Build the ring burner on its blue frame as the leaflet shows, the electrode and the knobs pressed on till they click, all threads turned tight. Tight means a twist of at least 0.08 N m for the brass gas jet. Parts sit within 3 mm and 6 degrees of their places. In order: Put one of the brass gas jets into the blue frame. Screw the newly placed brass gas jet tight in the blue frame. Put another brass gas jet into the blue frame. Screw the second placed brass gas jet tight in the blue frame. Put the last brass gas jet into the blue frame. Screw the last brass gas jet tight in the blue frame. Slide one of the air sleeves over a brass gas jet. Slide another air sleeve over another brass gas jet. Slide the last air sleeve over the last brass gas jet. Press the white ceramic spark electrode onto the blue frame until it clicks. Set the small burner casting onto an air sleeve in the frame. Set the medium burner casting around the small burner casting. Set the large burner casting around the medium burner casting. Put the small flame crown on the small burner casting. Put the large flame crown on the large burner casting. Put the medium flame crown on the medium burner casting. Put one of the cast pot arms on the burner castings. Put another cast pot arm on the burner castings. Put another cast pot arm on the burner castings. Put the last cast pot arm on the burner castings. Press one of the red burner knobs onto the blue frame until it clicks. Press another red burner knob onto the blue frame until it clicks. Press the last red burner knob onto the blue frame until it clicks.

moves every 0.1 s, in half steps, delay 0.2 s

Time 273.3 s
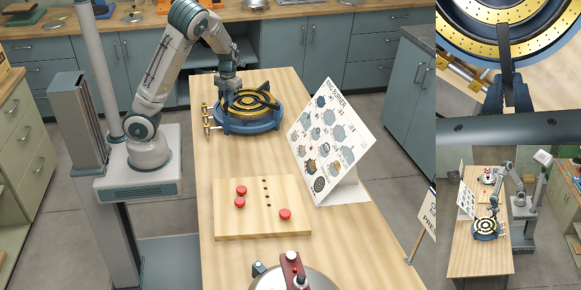C537 R503694576501600500577500436011e475583511

R500524500
R500524500
R500522500
R500514498
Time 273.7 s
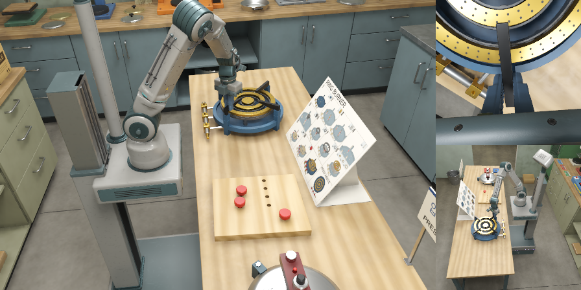C537 R503700576501600500577500436011e478585513

hold
hold
hold
R500500500500500500514
hold
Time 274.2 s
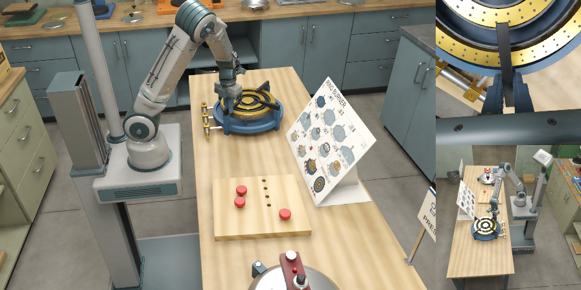C537 R503703576501600501577500436011e480586514

hold
hold
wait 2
R500474500
R500448498
